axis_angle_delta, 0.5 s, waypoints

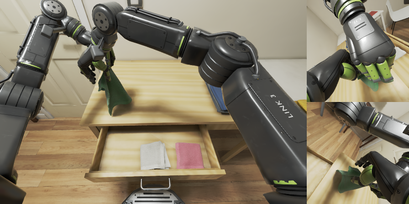R 480 204 1043, 13 -6 -99, 1 100 -6, 45, tips 15 16 126, 21 74 129, 5 77 128, -14 81 124, -31 81 112. L 555 190 1048, -7 -14 -99, 0 99 -14, 0, tips 16 -36 124, 21 -51 126, 2 -48 126, -13 -47 122, -28 -49 109. Base. Head 0 49. Camera 102 2 1346, 66 0 -75, 0 -100 0

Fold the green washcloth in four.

right position: 0.0 0.0 0.2; rotation: -0.02 -0.93 -0.36 4.3; gripper: 7.8; thumb: 0.0 -1.5 -0.1; index: -0.1 1.9 -0.3; middle: -0.1 1.6 -0.3; ring: 0.2 1.2 -0.3; little: 0.3 1.4 -0.4
left position: 0.0 0.0 0.4; thumb: 0.4 -3.7 -1.9; index: -0.2 2.3 -1.1; middle: 0.3 1.0 -0.6; little: 0.0 0.0 0.0
base: 0.0 0.0 0.0
head: -0.1 0.0
